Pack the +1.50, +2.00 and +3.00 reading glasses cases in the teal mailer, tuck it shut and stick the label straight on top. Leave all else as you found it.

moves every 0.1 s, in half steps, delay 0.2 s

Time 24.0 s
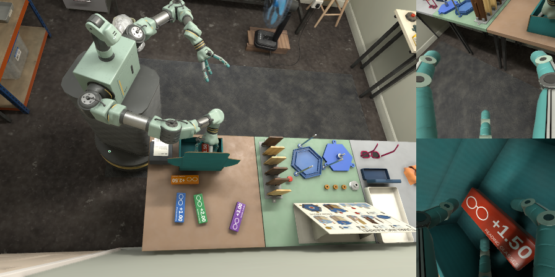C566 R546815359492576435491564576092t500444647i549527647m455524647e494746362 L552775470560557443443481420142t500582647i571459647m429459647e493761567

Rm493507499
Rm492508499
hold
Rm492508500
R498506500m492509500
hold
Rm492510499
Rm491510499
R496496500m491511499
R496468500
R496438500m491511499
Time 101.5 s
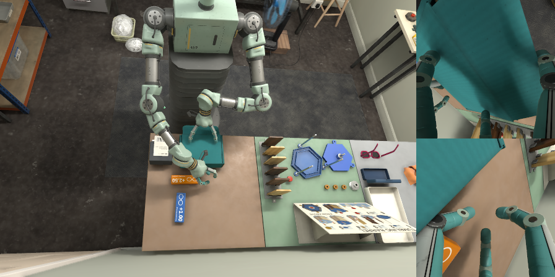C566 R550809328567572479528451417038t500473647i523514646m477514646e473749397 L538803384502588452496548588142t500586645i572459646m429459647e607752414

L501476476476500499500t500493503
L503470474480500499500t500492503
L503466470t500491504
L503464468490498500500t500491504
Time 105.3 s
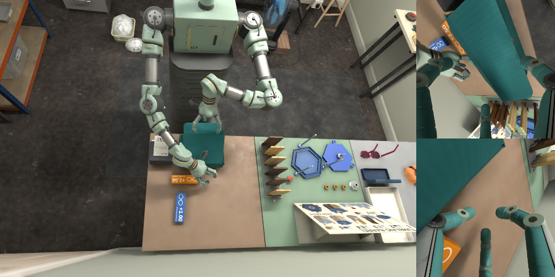C566 R550809328567572479527451417038t500473647i523514646m477514646e472749397 L538768381502590456496544589107t500565647i552470647m447470647e606724401

Rt500500499 L500494492506500500500t500502500i496502500
L500494492506500500500t500498500i489506500m510506500
L500496492506500500500t500498500i499500500m501500500
L500502494506500500500t500499500i501500500m501500500
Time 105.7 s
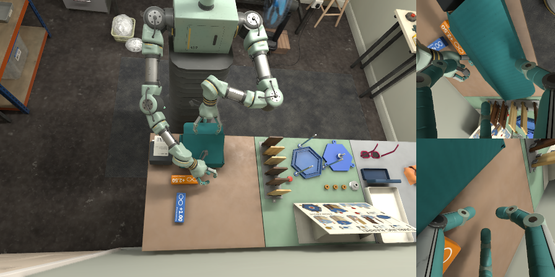C566 R550809328567572479527451417037t500473647i523514646m477514646e472749397 L539768379502591458495542591099t500559647i549472647m451472647e606723401

L500508496506500500500t500497500i505498500m496498500
L500512498506500500500
L500514498506500502500
L500514498506500502500e500522506
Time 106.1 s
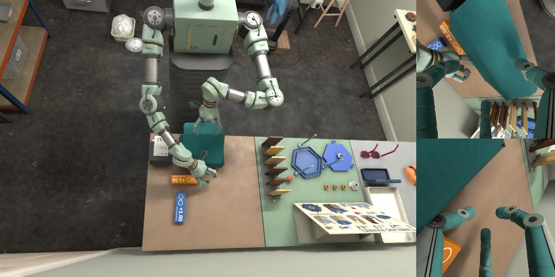C566 R550809328567572479527451417037t500473646i523514646m477514646e472749397 L539768378502592462496538592095t500558647i547473647m453473647e606724401

L500514498506500502500
Rt500500501 L500514498506500500500
L500518496506500500500
L500526492
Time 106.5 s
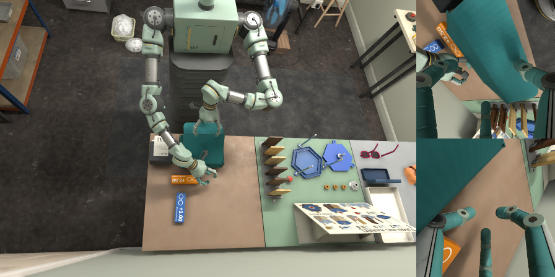C566 R550809328567572479527451417037t500473646i523514646m477514646e472749397 L539770377502594465495535594095t500556647i548473647m452472647e606726402

L502538488
Rt500500499 L501548484
L501552482
L501550478e493552518
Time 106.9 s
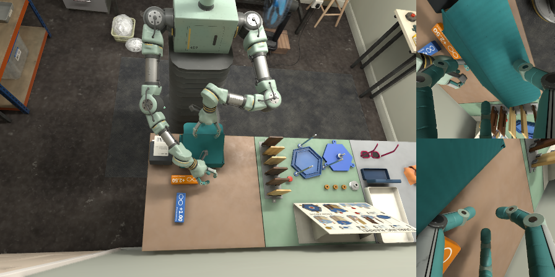C566 R550809328567572479527451417037t500473647i523514646m477514646e472749397 L539773376502594467495533594095t500556647i548473647m452472647e606729403

L501544478e493548518
L501540476t500498499
L501538478500500500500
Rt500499501 L501538482504500500500
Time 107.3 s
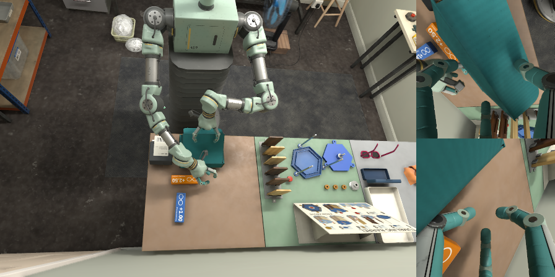C566 R550809328567572479527451417037t500474646i523514646m477514646e472749397 L539781373502595468495532595097t500558647i548473647m452472647e605738406

L502540490508500500500t500496500
L500542496512500502500
L500544500514500502500t500495501
L500542502512500502500t500494501
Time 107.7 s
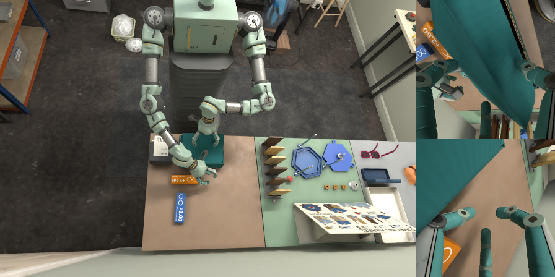C566 R550809328567572479527451417038t500473647i523514646m477514646e473749397 L539786370502596471495529595097t500558646i548473647m452472647e604742407

L500538504
L500530508500500500500
L500522510494500500500t500494500
Rt500500499 L500520512492500498500t500493500
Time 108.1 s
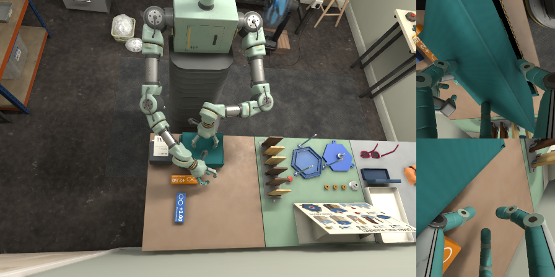C566 R550809328567572479527451417037t500473647i523514646m477514646e473749397 L539792370501597477495523597098t500558647i549472647m451472647e603745409

L500518512t500492500
L500514510496500500500i499502500
Lt500492500m501503500
Lt500492500
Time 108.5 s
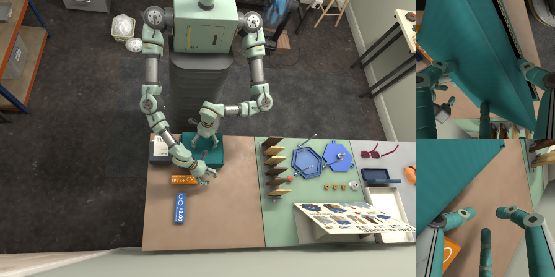C566 R550809328567572479527451417037t500474646i523514646m477514646e473749397 L539794371501596473495527596099t500558647i549470646m451470647e604746410

L500506504t500494500i496505500m503505500
Lt500492500i491507500m508507500
Rt500498501 Lt500488500i487510500m513510500
L500506504504500500500t500489500i487509500m512509500
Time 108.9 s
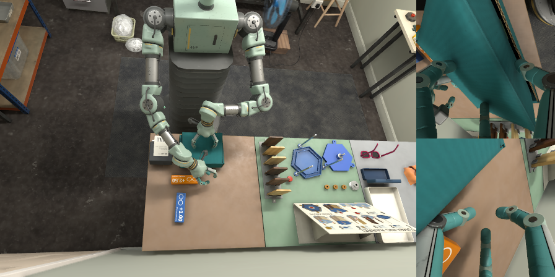C566 R550809328567572479527451417037t500474646i523514646m477514646e473749397 L539795372501596472495528596099t500557647i549470646m451470646e604747410

L500506506512500500500t500493500i493506501m507506501
L500508506522500501500t500502500i504500501m496501501
L500510508528500501500t500508499i510497500m490497500
L498514508528500501500i512496500m488497500
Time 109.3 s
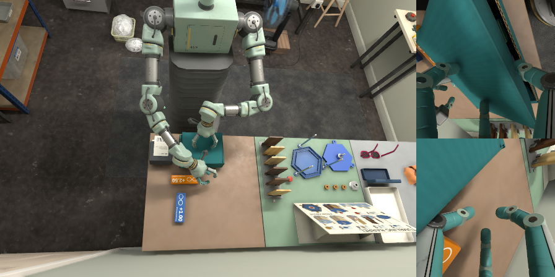C566 R550809328567572479527451417038t500472647i523514646m477514646e473749397 L539795372501596473495527596090t500555647i544472647m456472647e604747410

L498516508526500501500t500505499i512497499m488497499
Rt500501500 L498516510524500501500t500502500i508498499m492498499
L500516510520500501500i506499499m494499499
L500516508516500501500
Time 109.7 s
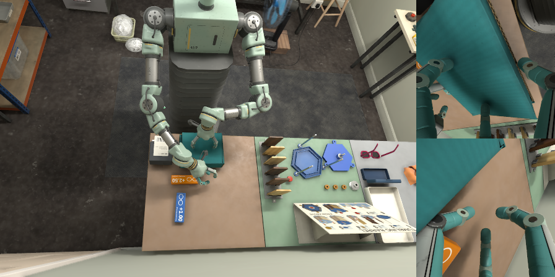C566 R550809328567572479527451417038t500472647i523514646m477514646e473749397 L539797373501599487495513599111t500563646i555468647m445468647e603745409

L500518506t500499500i502501500m498501500e488510502
L498518506508500500500i500502500m500502500e488512504
L500520506506500500500i499502500
L500520506508500500500i498503501m502503501
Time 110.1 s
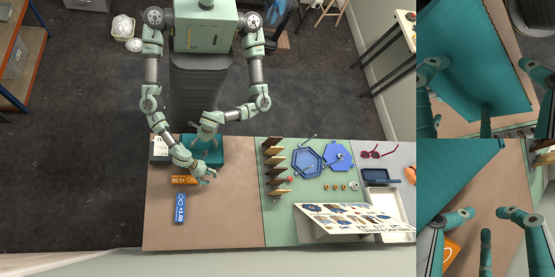C566 R550809328567572479527451417037t500473647i523514646m477514646e472749397 L539799374500600495495505600116t500563646i559467646m441466646e601746409

L500520506i497503501m503503501
L500516504506500500500i496503501m504503501
L500512504i495503501
Lm505502501
